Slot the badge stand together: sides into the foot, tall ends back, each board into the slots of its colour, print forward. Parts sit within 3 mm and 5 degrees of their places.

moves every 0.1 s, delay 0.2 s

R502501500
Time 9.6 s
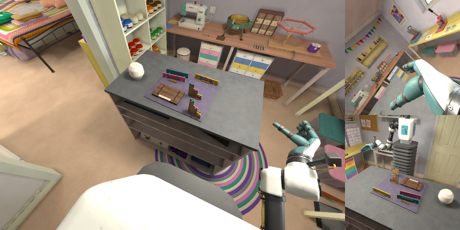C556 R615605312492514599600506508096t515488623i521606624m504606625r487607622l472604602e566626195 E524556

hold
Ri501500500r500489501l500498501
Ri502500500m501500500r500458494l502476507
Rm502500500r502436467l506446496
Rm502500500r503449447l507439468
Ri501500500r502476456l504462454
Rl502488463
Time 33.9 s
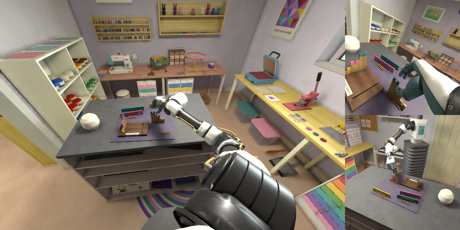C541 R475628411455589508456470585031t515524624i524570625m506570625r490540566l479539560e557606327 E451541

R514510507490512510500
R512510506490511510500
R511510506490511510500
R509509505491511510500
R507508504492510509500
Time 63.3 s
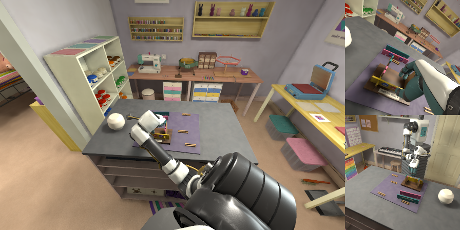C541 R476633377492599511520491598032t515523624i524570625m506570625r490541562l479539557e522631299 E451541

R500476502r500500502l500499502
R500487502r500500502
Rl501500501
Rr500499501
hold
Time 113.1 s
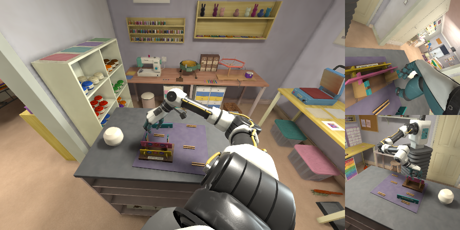C541 R475627369478597510415486449031t515523624i523570626m507570625r490540566l479539560e567589333 E451541

R500502514499518500500
R500503515498519500500
R500504515498519500500
R499504515498518500500
R499504514499518500500
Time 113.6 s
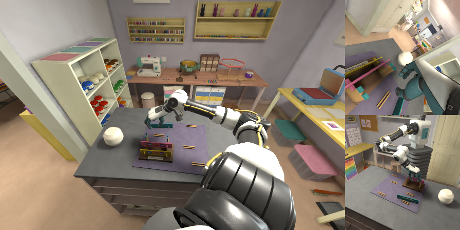C541 R476628375483598513403486481031t515523624i523570626m507570625r490540566l479539560e572584332 E451541

R499504514499518500500
R500505515498518500500
R500505515498519500500
R501505515498519500500
R500505514498518500500
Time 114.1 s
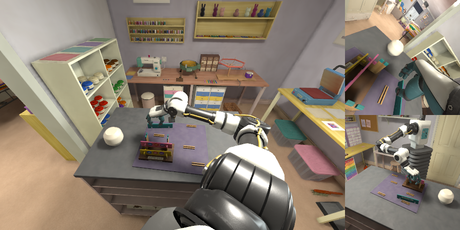C541 R477629381488598514402486514031t515523624i523570626m507570625r490540566l479539560e572588330 E451541

R501506514498519500500
R500506514499519500500
R501506514499518500500
R501506513498518500500
R501506513498518500500
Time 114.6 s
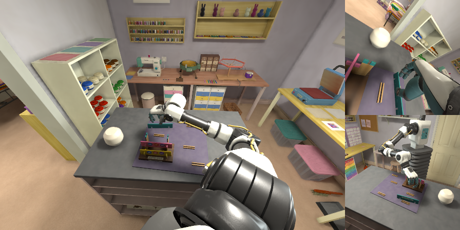C541 R478631388492599514413486548031t515523624i523570626m507570625r490540566l479539560e566601325 E451541

R501506513499518501500
R501507513499518500500
R501507513498519500500
R501507512498518501500
R501507512498518501500
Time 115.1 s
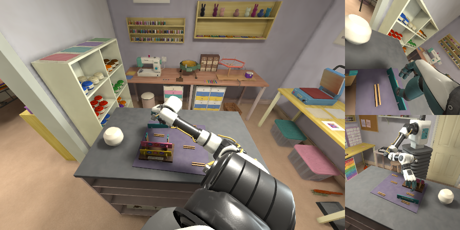C541 R479634394496599513434487574031t515523624i523570626m507570625r490540566l479539560e556612321 E451541

R502507511498518500500
R501506510499519500500
R501506510499518500500
R501507510498518501500
R501506509498517501500
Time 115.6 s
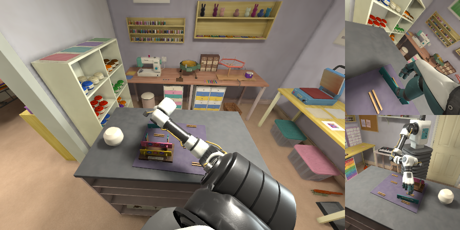C541 R480637399499599511463490592031t515523624i523570626m507570625r490540566l479539560e542619318 E451541

R501505507499515501500
R501504505499513500500
R500503504499510500500
R500502502499506500500
R500501502500503500500
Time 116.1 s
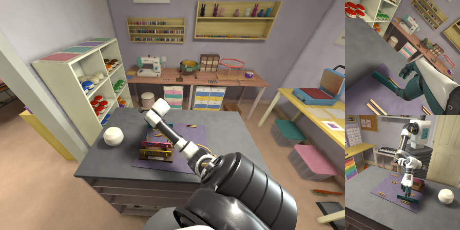C541 R481639402500600508491492599031t515523624i523570626m507570625r490540566l479539560e532621317 E451541

hold
hold
hold
R499510502t500505500i500494499m500496500
R500519501
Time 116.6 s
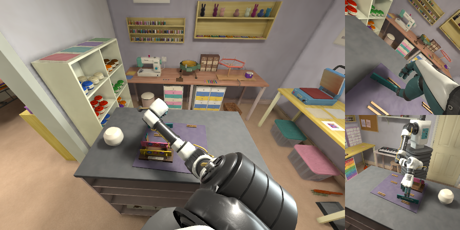C541 R481640402500600508497492600031t515523624i523570626m507570625r490540566l479539560e529622317 E451541

R500524501t500505500i500494500m500496500
R500523502500500501500t500505500i500496500m500496500
R500519502t500504500i500496500m500496500
R500515502t500504500i500495500m500496500
Rt500504500i500496500m500495500
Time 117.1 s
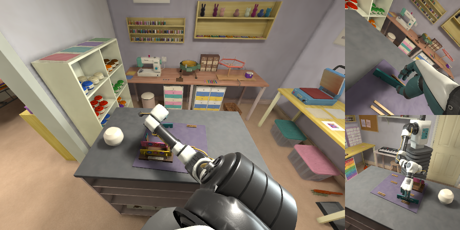C541 R481649402499600508497492600018t515530624i523562625m507564625r490540566l479539560e530623314 E451541

Rt500505500i500495500m500496500
Rt500505500i500495500m500495500
Rt500505500i500495500m500495500
R500502502t500505500i500495500m500495500
Rt500500499i500499500m500495500
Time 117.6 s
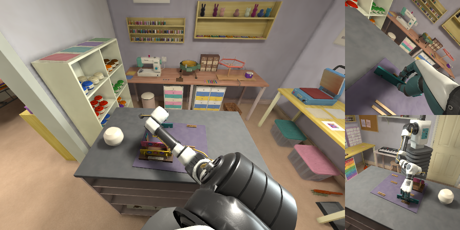C541 R481651402499600508497492600005t515536625i524555626m507558625r490540566l479539560e530624313 E451541

Rt500502499i500498499m500497500
R500501501t501511496i499494497m499497498r500500499l500500499
R501494498t502520493i498491496m499495496r500500497l500500497
R504487494t503526490i497489496m499491495
R513484486t503524491i497489496m499490495r500500497l501500497
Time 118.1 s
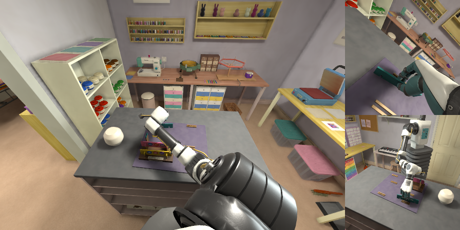C541 R481651402499600508497492600001t515537624i524553625m506554625r490540565l479539559e530624313 E451541

R521486480r500500497l501501498
R521489481t503522491i497487495m499489494l501501498
R516492486r500500497l500500498
R508496494
Ri496488495r500501497l500500498
